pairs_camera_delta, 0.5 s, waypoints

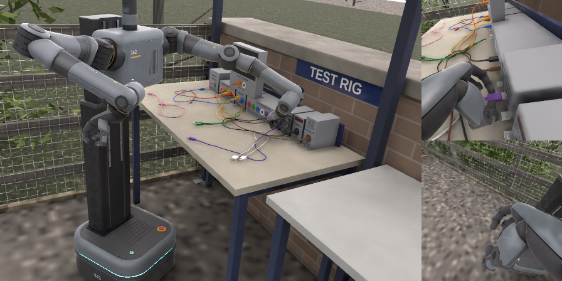R -392 16 1303, -27 96 -4, -74 -18 65, 19, tips 17 22 108, 26 71 109, 6 44 75, -13 40 66. L 334 -59 1875, 31 73 60, 68 27 -68, 4, tips 17 -31 107, 25 -58 109, 6 -45 63, -14 -43 56. Base. Camera 1568, 7 -91 -41

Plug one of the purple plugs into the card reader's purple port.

R: position x=+1 y=+0 z=+0 grip=-1 thumb thumb_x=+0 thumb_y=+0 thumb_z=+0 index index_x=+0 index_y=+0 index_z=+0 middle middle_x=+0 middle_y=+0 middle_z=+0 ring ring_x=+0 ring_y=+0 ring_z=+0 | L: position x=+4 y=-4 z=-4 rotation rx=+0.4 ry=-0.2 rz=+0.0 grip=-4 thumb thumb_x=+3 thumb_y=-14 thumb_z=-6 index index_x=-1 index_y=+13 index_z=-8 middle middle_x=+0 middle_y=+0 middle_z=+0 ring ring_x=+0 ring_y=+0 ring_z=+0 | base forward=+0 left=+0 turn_left=-0.1
